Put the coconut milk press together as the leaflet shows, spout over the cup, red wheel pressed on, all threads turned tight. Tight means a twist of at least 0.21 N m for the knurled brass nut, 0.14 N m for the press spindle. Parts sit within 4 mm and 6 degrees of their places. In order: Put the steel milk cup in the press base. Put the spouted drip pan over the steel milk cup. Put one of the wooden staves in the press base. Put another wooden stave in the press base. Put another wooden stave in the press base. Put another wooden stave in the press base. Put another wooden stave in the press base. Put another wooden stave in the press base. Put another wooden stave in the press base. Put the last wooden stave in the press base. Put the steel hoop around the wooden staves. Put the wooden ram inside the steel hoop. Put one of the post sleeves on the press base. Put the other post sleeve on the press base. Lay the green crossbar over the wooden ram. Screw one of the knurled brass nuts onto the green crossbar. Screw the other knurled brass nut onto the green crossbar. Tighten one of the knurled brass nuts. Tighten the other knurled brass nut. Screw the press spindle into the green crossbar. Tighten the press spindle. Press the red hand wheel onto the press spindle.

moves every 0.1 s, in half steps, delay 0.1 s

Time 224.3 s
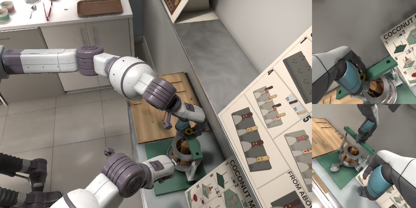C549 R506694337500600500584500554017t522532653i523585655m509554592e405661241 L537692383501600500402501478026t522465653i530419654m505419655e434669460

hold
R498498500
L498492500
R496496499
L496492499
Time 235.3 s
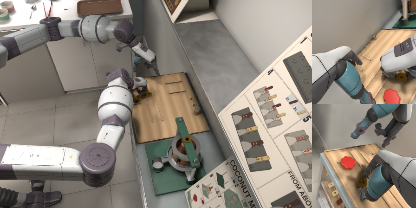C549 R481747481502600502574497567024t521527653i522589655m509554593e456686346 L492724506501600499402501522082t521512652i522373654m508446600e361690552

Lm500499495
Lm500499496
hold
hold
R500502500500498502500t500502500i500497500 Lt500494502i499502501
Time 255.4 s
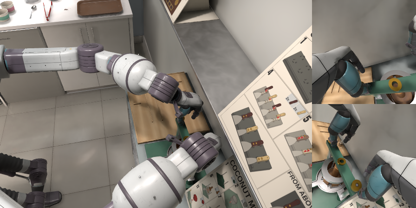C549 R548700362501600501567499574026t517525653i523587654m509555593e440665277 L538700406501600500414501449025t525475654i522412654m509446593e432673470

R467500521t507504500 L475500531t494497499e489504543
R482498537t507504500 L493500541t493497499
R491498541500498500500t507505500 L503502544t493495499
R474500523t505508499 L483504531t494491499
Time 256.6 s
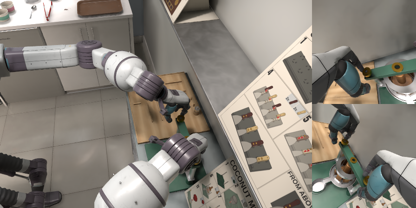C549 R537699360501600501566499575023t522528653i523589655m509555593e434665269 L527700408501600500414501448024t521471653i522408655m509446593e430676477

R507502459 L495498456i501507499
R523500480i500492499 L516496473i501510499
R547500508i500490499e532492542 L546498494i501511499
R549500546i500493499 L559500527i500504500
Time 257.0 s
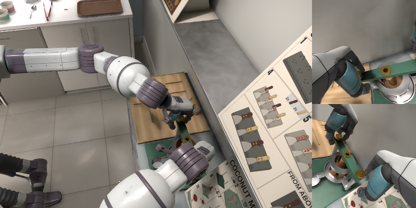C549 R542700353501600501567498574024t522528653i522591655m509555593e434666269 L530700400501600501414501449022t521472653i522412655m509446593e432675470

R531502562i499500500 L548504552i500498500
R500502545i500502500 L512502546i499496500e493498531
R474496515 L481498522e492502535
R461496508 L467498519t496497500
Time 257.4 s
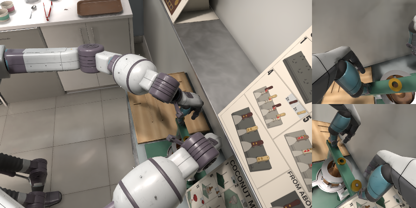C549 R549700362500600501567499574026t518524653i522587655m509555593e440665277 L538700406500600500414500449024t525475653i522414655m509446593e432673470

R465498521t506504500i500501500 L473500531t493498500i500499500
R481496539 L492498543t493498500
R493500541t505505500 L505502544t493495499
R477502522t504508500 L483504531t495491499
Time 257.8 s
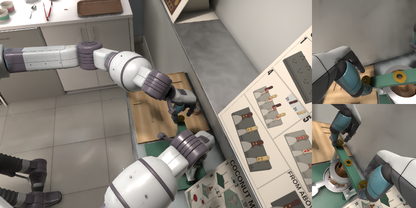C549 R542699364501600501567499574027t521523653i522588655m509555593e439665275 L533699410501600500414502449029t523478654i522412655m509446593e430675477

R455502492t501509499 L453504508t499490498
R452500457t499504500e461498446 L441500470t502496499e491510521
R469496436t498499500e464496451 L453494446t503501500e502500490
R498498452t498497500 L486496454t503503501
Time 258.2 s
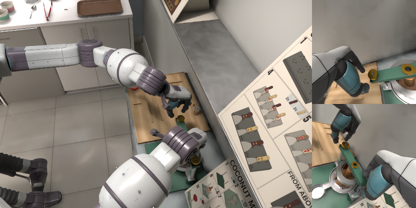C549 R536700365501600500567499574020t524531653i522588655m509555593e435665270 L527700414502600500414501449020t518469652i522412655m509446593e428677483

R524502483t498498500 L520502476
R541504491 L534504477i501506499
R538504476i498497500 L528504467i501507499
R521504460 L508502457i501507500
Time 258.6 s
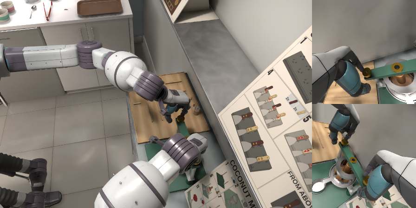C549 R537699360501600501566499575023t522528653i523590655m509555593e434665269 L527700408501600500414501448025t521472653i522408655m509446593e430676477

R507500459i499494499 L495498456
R523500480 L517498471i501509499
R545500510i501489498 L546498494i501511499e510482463
R549500546i500494499 L558498527i500504499e503484484
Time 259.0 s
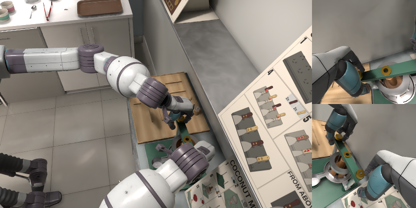C549 R542699353501600501567498574024t522528653i522590655m509555593e434666269 L530700400501600501414501449023t521472653i522412655m509446593e432675470

R533504563i500501500 L548504552i500498500e497490512
R500504545 L514504546i499496500
R474498515i500503501e491494486 L480498524
R461496508 L467498517
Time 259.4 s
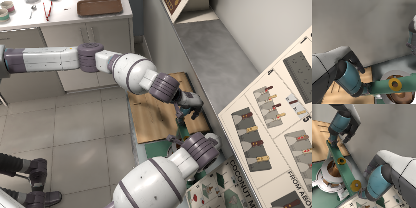C549 R549700362500600501567499574025t517525653i522586654m509555593e441665278 L538700407500600500414500449025t525475654i522414654m509446593e432672470

R465498521t507503500 L473498529t493497499
R481498539t506503500 L492500543t493497499
R492500543t506504500 L505502544t493495499
R476500523t505507499 L483502531t494491498
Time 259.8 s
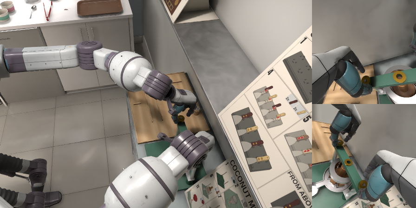C549 R542700364501600501567499574028t520523654i523588655m509555593e439665275 L533699410501600500414501449028t523478654i522412654m509446593e430675477

R454502494t502509499 L453502508t498489498
R453500455t499504499e459498444 L441502472t501496499e494508517
R469496436t497499500e462498451 L453496446t503501501
R496496452e482498478 L486496454t504503501
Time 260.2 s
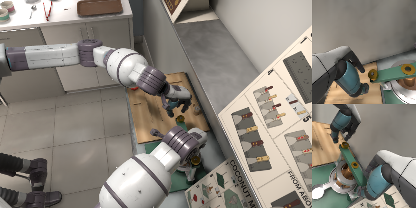C549 R536700365501600500567499574023t524530653i522592656m509555593e435665270 L527700414501600500414501449019t518469652i522412654m509446593e428677483

R522502482e507500508 L520500476
R539506490 L533504479
R538504476i498496499 L528502467i501507499
R521502460 L508500457i501507499
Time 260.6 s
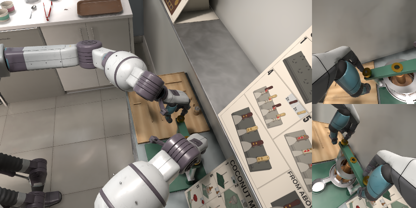C549 R537699360501600501566499575023t522529653i523590655m509555593e434665268 L527700408501600500414501448024t521472653i522408655m509446593e430675477

R509500459 L495498456
R523498479i500491498 L517498471i501510499
R544498504i501489498 L544498487i501512499
R542500515i500493499 L543500501i500504500
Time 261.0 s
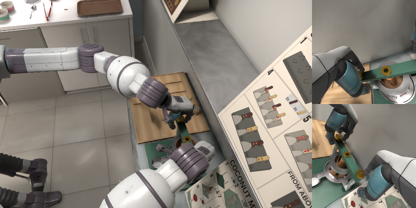C549 R542700353501600501567499574024t522528653i522590655m509555593e434665268 L530700400501600500414501449022t521472653i522412654m509446593e432675471

Ri500501501 Li500497500
hold
Ri500503500
Ri500502500
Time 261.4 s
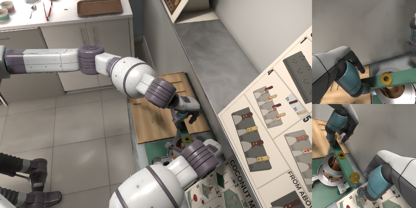C549 R548700356500600501567499574022t522528653i523586655m509555593e438666274 L536700401500600500414501449021t522472653i523414654m509446593e433674467

hold
R506502518 L511502515
R513500544e518492529 L526500541498500500500e498492518
R505498550e517492526 L520498549
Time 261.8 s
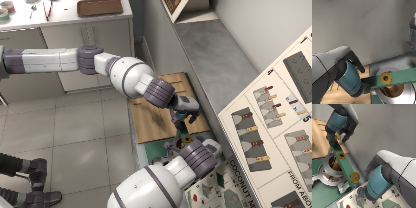C549 R547700356501600501567499574023t522528653i523588655m509555593e438666274 L535700401501600500414501449022t522472653i523413654m509446593e432674467

R485498530e500492500 L494498536
R469498512 L473500519
R462498514t505503500 L471500522t493498500i499499501
R473498529t506503500 L482498537t492498500
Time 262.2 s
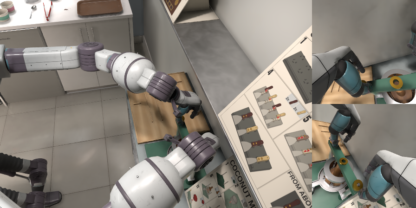C549 R546700362501600501567499574025t517526653i523588655m509555593e439664275 L536700407501600499414501449023t527473653i523413654m509446593e431674473

R489500543t506504500 L500502545t492496499
R486500536t507506500 L495504540500500500500t493493499
R460502514t507510499 L466504523t496489499
R450504477t504511499 L444502492t499490499e489510530
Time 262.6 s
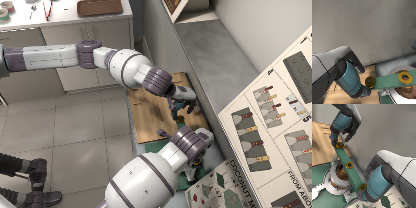C549 R541699367501600501567499574029t522522654i523588655m509555593e439664275 L533699413502600500414501449028t518477654i522411655m509446593e429675479

R458500441t499502500 L444498457t503499500e500504502
R485494439t497498500 L469494444t504502500
R514500466 L504500464t503503500
R535504491i499498500 L529502480
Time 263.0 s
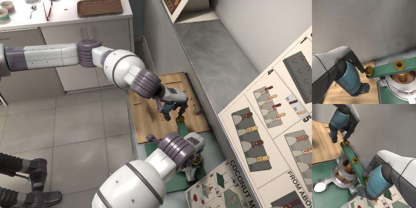C549 R534699360501600501567498574022t523530653i523590655m509555593e433665266 L524699409502600500414502449022t520470653i522409655m509446593e428677481

R542506485t499499500 L533504472i501506499
R532506466i498498499e502494502 L519502459i501506499
R512504454i498497499 L498500452i501506498
R511498468i499494499 L502496462i501508498
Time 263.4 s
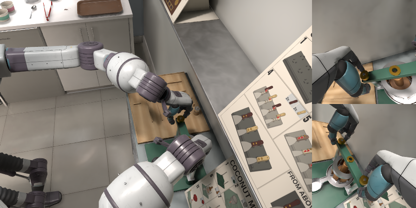C549 R540700358501600501566499575025t522528653i522593655m509555593e435665269 L529700405501600499414501448024t521472653i521407655m509446593e430675475

R531496499i500490499 L531496478i502511498
R529496527i500490499 L555496510i501509499e509478469
R500502545i500497500 L558502543i500500501
R477504538i500502500 L532504552i499496501
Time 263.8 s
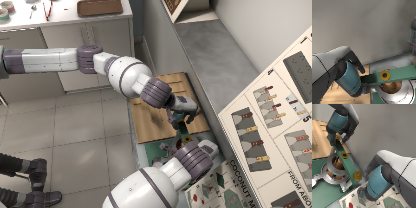C549 R544699355501600501567498574021t521528653i522586654m509555593e437665272 L534699400501600500414501449020t521472653i523416653m509446593e432673468

R479500522 L493502531
L471496518
L470500526t494498500
L486502538t494498500
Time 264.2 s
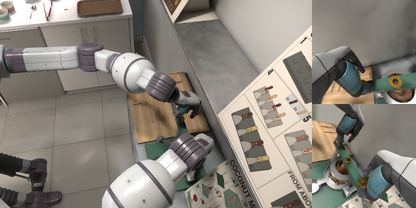C549 R541699360501600501567499574022t521528653i523587654m509555593e437665272 L536699407502600500414501449024t526473653i522412654m509446593e431674472

L503502544t493496499
L496502538t492493499
L464502523t494488498e487506542
L444502494t498488498
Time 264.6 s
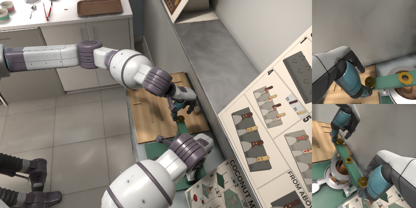C549 R541699361501600501567499574022t521528653i523588654m509555593e437665272 L533699413502600500414501449029t520479654i522412654m509446593e429675479

L446498459t502498500
R498498498 L472498451t503502501
L505500466t503503501
L526502477
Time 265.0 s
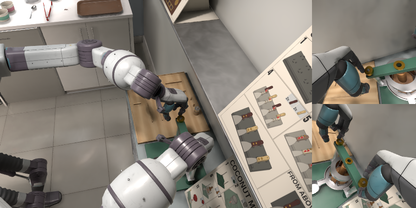C549 R541699361501600501567499574022t521528653i523588654m509555593e437665272 L524699409502600500414502449022t520470653i522410655m509446593e428677481

L529502470t501501500i501504500
L517500461i501506500
L497498456i501507500
L503496466i501509499e508490475
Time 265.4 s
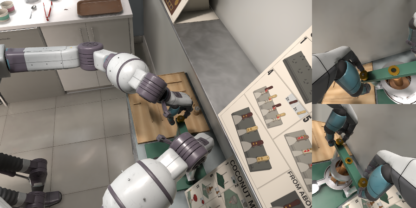C549 R542700361501600501567499574022t521528653i523588654m509555593e437665272 L529700405501600500414501449025t521472653i521406655m509446593e430676475

L535498481i501513499e510482465
L556498508i501511498
L555502537i500501500
L530502548i499496500
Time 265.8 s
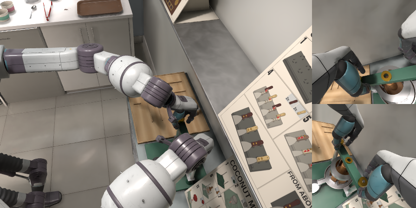C549 R541699360501600501567499574022t521528653i523588654m509555593e437665272 L534699401501600500414501449020t521472653i523416654m509446593e432673468

L495500534
L473498521
L470500526t494498499i500499500
L484500537t492499499
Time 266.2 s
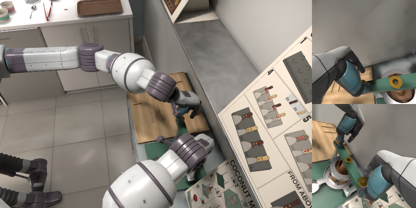C549 R542700360501600501567499574022t521528653i523588654m509555593e437665272 L536699407502600500414501449023t527473654i522413654m509446593e431674472

L501502543t490497499
L496502536t492493499e491496531
L469502518t494489499
L464502488t498489499
